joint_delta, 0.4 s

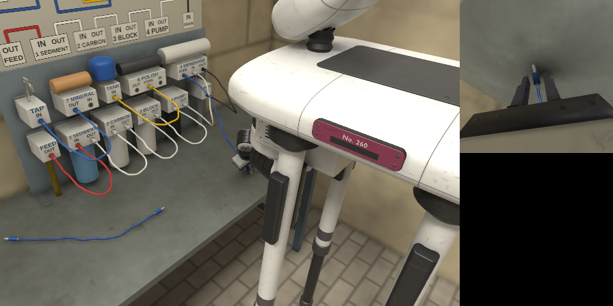R joints 107 82 -112 136 39 -83 -134, 540 -284 30, 25 -43 -87, 23 90 -37, 28. Torso joints 616. Base. Camera -154 637 855, 54 -63 -55, -74 -67 3

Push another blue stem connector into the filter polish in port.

R498499499494498504498472 B500500500
